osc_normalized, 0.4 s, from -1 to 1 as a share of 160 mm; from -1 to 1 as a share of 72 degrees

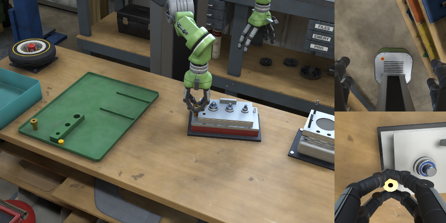R 572 -396 92, 0 0 -100, 66 75 0, 0, tips 19 -3 145, 18 3 145, -18 6 145, -18 -3 145. L 385 47 135, 0 0 -100, 0 -100 0, 126, tips 18 74 147, 18 -74 147, -18 -74 147, -18 74 147. Base. Camera 1544 -1164 984, -67 45 -60, 54 84 2

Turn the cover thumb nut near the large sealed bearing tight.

[-0.020, -0.005, -0.002, 0.002, 0.003, -0.701, 1.00, 0.000, 0.000, 0.000, 0.000, 0.000, 0.000, 0.000, 0.000, 0.000, 0.000, 0.000, 0.000, 0.001, 0.002, -0.001, 0.000, 0.000, 0.000, -1.00, 0.000, 0.000, 0.000, 0.000, 0.000, 0.000, 0.000, 0.000, 0.000, 0.000, 0.000, 0.000, 0.000, 0.000, 0.000]
